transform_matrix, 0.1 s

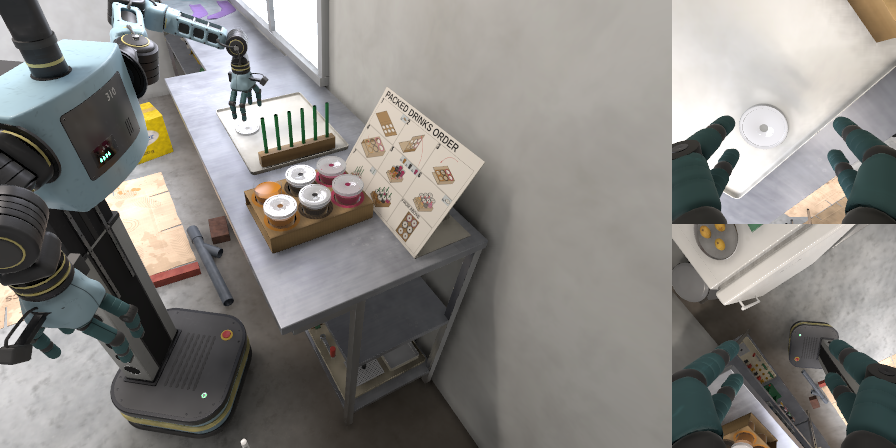R 308 -412 1189, 0 1 -100, -100 -9 0, 84, tips 18 -50 132, 19 50 131, -19 50 131, -19 -50 131. L 196 569 1003, 0 -1 -100, -20 -98 1, 92, tips 18 54 131, 19 -54 131, -19 -54 131, -19 53 131. Base. Camera 673 -648 1698, -9 71 -70, 99 14 1
right matrix: 0.091 -0.996 -0.003 0.308 -0.996 -0.091 0.005 -0.412 -0.005 0.002 -1.000 1.189; gripper: 0.084; thumb: 0.018 -0.050 0.132; index: 0.019 0.050 0.131; middle: -0.019 0.050 0.131; ring: -0.019 -0.050 0.131
left matrix: 0.980 -0.201 0.003 0.196 -0.201 -0.980 -0.011 0.569 0.005 0.010 -1.000 1.003; gripper: 0.092; thumb: 0.018 0.054 0.131; index: 0.019 -0.054 0.131; middle: -0.019 -0.054 0.131; ring: -0.019 0.053 0.131
base: 0.000 0.000 0.000

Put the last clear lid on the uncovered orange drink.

right matrix: 0.091 -0.996 -0.003 0.307 -0.996 -0.091 0.004 -0.412 -0.004 0.003 -1.000 1.188; middle: -0.019 0.050 0.132
left matrix: 0.979 -0.202 0.002 0.174 -0.202 -0.979 0.000 0.605 0.002 -0.001 -1.000 0.959; ring: -0.019 0.054 0.131
